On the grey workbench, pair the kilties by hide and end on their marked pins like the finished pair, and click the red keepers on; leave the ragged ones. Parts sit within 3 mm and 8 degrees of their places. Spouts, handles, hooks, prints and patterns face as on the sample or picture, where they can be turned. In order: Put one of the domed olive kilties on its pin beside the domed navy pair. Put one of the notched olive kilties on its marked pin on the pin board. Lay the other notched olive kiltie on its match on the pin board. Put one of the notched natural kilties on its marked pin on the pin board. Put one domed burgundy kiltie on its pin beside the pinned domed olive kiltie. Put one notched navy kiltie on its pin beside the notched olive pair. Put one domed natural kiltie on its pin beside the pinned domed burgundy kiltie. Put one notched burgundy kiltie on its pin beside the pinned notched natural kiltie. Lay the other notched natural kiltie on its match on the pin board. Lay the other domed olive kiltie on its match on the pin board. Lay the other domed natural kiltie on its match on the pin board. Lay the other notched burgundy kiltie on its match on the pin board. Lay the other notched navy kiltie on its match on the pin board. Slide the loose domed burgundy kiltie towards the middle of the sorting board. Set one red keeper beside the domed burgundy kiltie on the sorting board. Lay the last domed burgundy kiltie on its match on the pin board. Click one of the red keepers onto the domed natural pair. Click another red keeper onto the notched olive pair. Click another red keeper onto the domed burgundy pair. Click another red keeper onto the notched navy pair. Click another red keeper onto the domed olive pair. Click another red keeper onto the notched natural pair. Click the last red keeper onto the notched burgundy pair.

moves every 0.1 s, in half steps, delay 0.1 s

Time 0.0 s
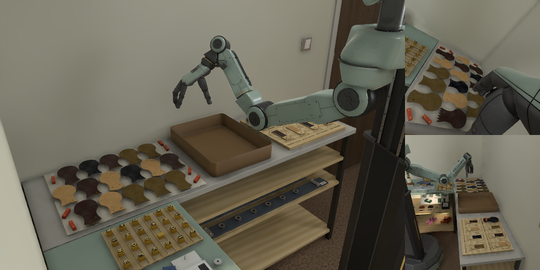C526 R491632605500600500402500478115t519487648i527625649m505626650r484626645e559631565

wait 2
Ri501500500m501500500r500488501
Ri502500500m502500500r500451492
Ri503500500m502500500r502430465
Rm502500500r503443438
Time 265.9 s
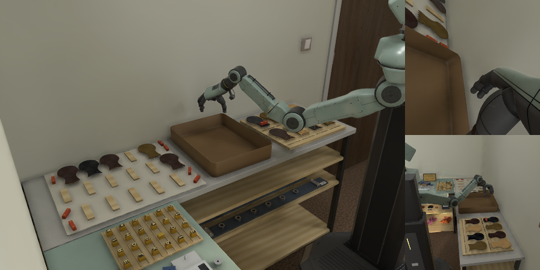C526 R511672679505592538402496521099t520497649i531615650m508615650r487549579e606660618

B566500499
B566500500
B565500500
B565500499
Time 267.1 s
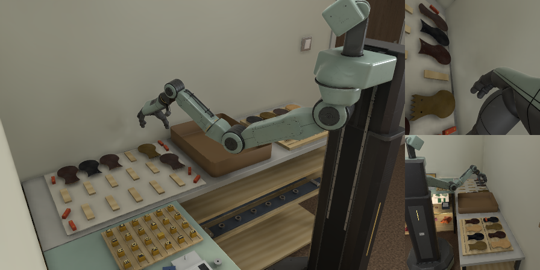C526 R440672634505592538403496522099t520497649i531615650m508615650r487549579e535660573

B549500500
B546500500
B543500499
B539500499
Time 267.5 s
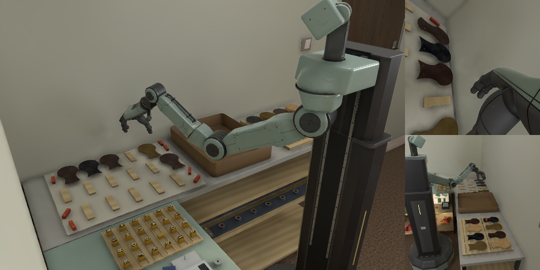C526 R424672624505592538403496522099t520497649i531615650m508615650r487549579e516660561

B535500499
B532500500
B529500500
B524500500
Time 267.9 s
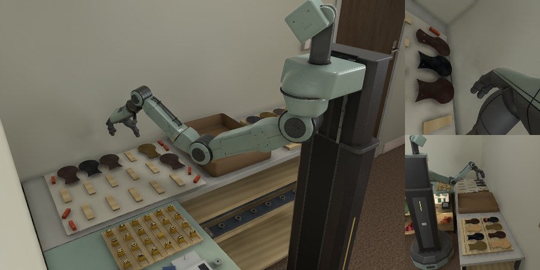C526 R409672615505592538403496522099t520497649i531615650m508615650r487549579e502660553

B520500500
B516500500
B512500500
B508500500
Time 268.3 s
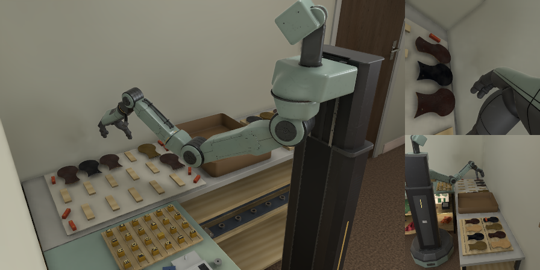C526 R403672611505592538403496522099t520497649i531615650m508615650r487549579e494660548

B504500500
hold
hold
R485500507
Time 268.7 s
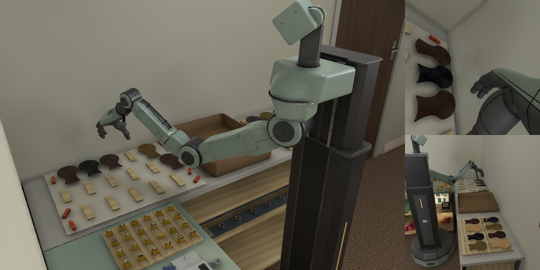C526 R401672610505592538403496522099t520497649i531615650m508615650r487549579e492660547

R466500516
R455500521
R449498523
R456498519501498502500
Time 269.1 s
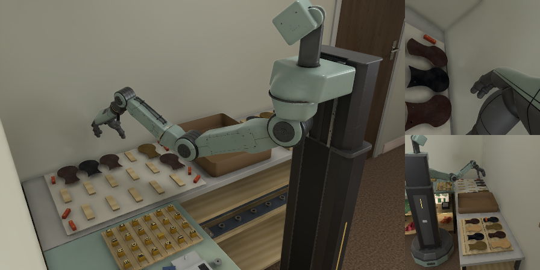C526 R393672614506592538403497523099t520497649i531615650m508615650r487549579e489653548

R468498515
R482498507
R494498502
hold
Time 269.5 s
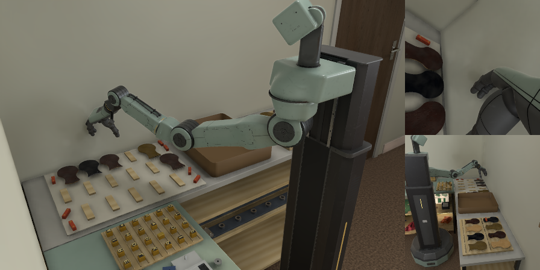C526 R387672616505592538402497522099t520497649i531615650m508615650r487549579e485643550

hold
hold
hold
R498500501
hold
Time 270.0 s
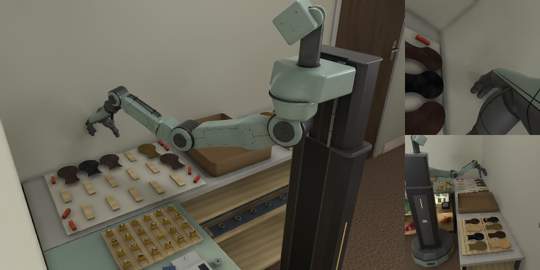C526 R387672616505592539402496522099t520497649i531615650m508615650r487549579e486643550

hold
hold
R500526500
R498556501
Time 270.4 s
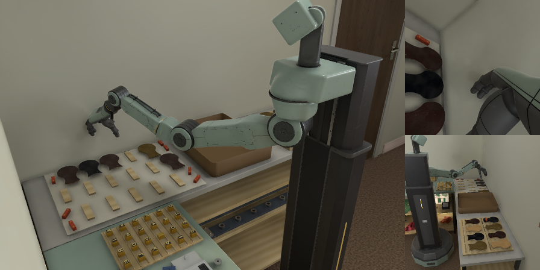C526 R387672617505592539402496522099t520497649i531615650m508615650r487549579e485643550

R498582501
R500594500
R502598499
R500590500
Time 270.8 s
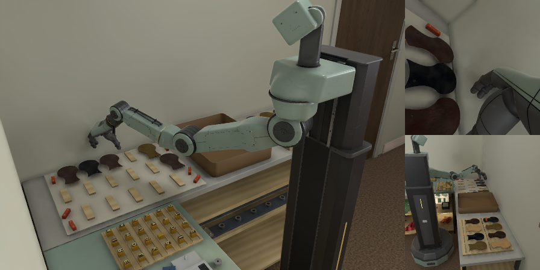C526 R387691617505592538402496522099t520497649i531615650m508615650r487549579e487648549

R500570500
R500548500
R502524499
hold
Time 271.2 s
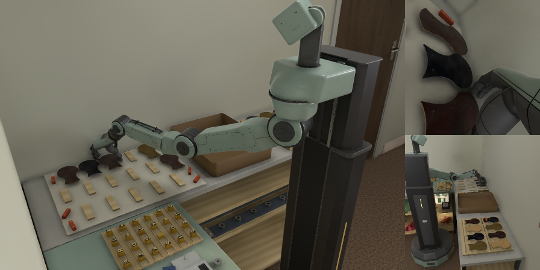C526 R387705617505592538402496522099t520497649i531615650m508615650r487549579e488651548

hold
hold
R498502501t500501500i500498500m500498500
Rt500505500i500494500m500495500
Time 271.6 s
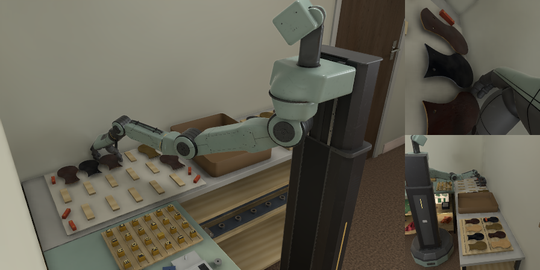C526 R387705617505592539402496522099t519497649i531615650m508615650r487549579e488651548

Rm500495500
R500502500t500505500i500495500m500495500
Rm500498500
Rt501507501i500496501m500498500r500500498
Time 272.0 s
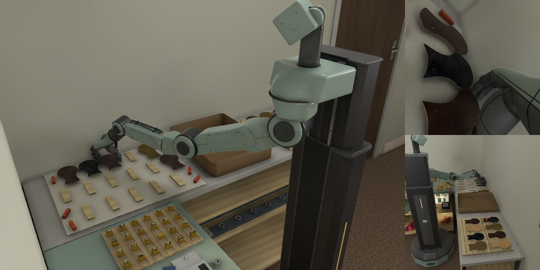C526 R386705617505592539402496522090t519501648i530611650m508609650r487549579e488651548

Rt501508501i500495501m500498500r500500496
Rt501509501i500494501m500497500
Rm500497500r500500497
Ri500494500r500500497
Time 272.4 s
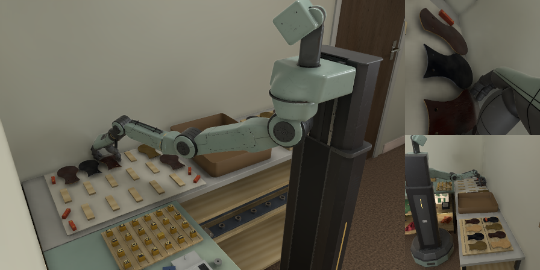C526 R386705617505592539402496522085t518504649i530610650m508607650r487549576e488651548

Rm500498500r500500497
R500500500t501503500r500501497
R500496500r500501497
R500488500t501501500i500498500r500501498
